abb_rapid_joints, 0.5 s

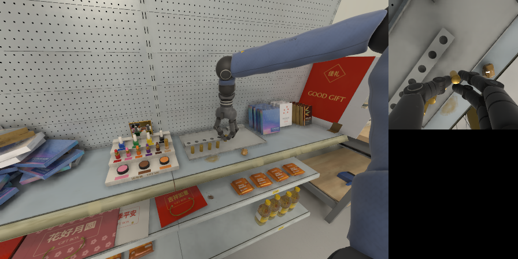R joints 143 45 -139 112 -76 29 -71, 678 -389 75, -3 -6 -100, -81 -58 6, 5, tips 0 -14 175, 15 19 178, -15 8 174. Torso joints 527. Base. Head -18 28. Camera 142 -35 450, 84 -27 -47, -31 -95 0
MoveAbsJ [143.1,44.9,-138.7,112.2,-75.6,28.8,-71.1], vmax, fine, tool0;
g_MoveTo 5.2;
Set_thumb [0.0,-13.9,175.2];
Set_index [15.2,19.3,178.3];
Set_middle [-15.2,8.4,174.4];
Set_torso [526.6];
Set_base [0.0,0.0,0.0];
Set_head [-18.1,27.9];

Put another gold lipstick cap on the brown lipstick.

MoveAbsJ [143.6,36.5,-133.4,110.0,-76.5,36.0,-65.7], vmax, fine, tool0;
g_MoveTo 0.0;
Set_thumb [0.0,-4.9,172.2];
Set_index [15.2,4.7,172.8];
Set_middle [-15.2,8.9,174.8];
Set_torso [527.5];
Set_base [0.0,0.2,0.0];
